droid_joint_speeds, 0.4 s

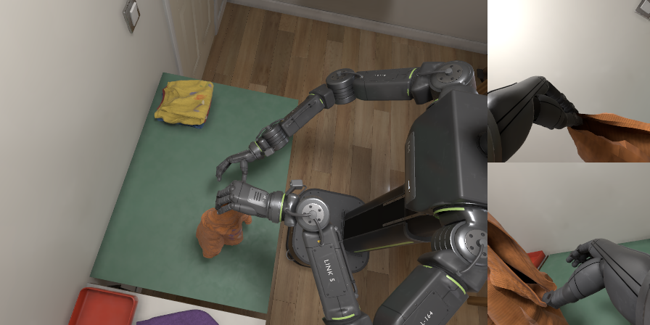R joints 47 20 -68 80 24 -20 100, 601 84 239, 9 88 -46, 100 -9 2, 61, tips 23 2 104, 18 75 105, 3 76 105, -10 76 102, -23 78 91. L joints 83 58 -73 121 23 -66 55, 601 210 504, 65 15 -75, -76 23 -61, 0, tips 16 -28 107, 17 -40 105, 4 -37 104, -11 -38 102, -23 -40 92. Torso joints 855. Base. Camera 565 366 1155, 1 -36 -93, -98 -19 7

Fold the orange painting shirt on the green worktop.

[0.00, 0.00, 0.00, 0.00, 0.00, 0.00, 0.00, 0.19, 0.011, 0.000, 0.002, 0.000, 0.000, 0.000, 0.000, 0.000, 0.000, 0.000, 0.000, 0.000, 0.000, 0.000, 0.000, 0.00, 0.00, 0.00, 0.00, 0.00, 0.00, 0.00, 1.00, 0.000, 0.000, 0.000, 0.000, 0.000, 0.000, 0.000, 0.000, 0.000, 0.000, 0.000, 0.000, 0.000, 0.000, 0.000, 0.000, 0.000, 0.000, 0.000]
